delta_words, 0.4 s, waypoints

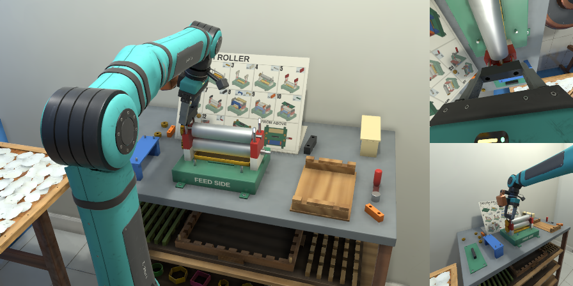R -105 555 1126, -25 97 8, -32 0 -95, 79. Base. Camera 737, -3 50 86, 100 5 0

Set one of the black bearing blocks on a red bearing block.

R down 6 close 10 B500500500
